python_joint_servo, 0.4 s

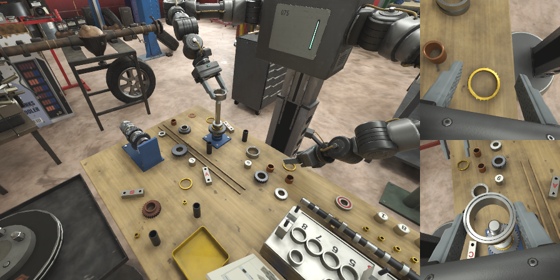R joints 90 46 -96 119 -38 10 -104, 464 -86 248, 0 75 -66, 100 0 0, 59. L joints 77 61 -117 116 -32 11 -142, 359 243 58, -11 -65 -75, -99 17 0, 67. Torso joints 844. Base. Camera 958 410 618, -50 -55 -67, -74 67 0
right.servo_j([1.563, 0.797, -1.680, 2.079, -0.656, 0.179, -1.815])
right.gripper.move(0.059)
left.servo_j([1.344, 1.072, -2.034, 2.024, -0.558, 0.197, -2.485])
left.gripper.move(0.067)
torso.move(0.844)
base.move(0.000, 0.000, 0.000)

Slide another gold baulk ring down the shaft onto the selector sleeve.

right.servo_j([1.548, 0.802, -1.685, 2.073, -0.650, 0.175, -1.835])
right.gripper.move(0.048)
left.servo_j([1.344, 1.072, -2.034, 2.027, -0.559, 0.193, -2.482])
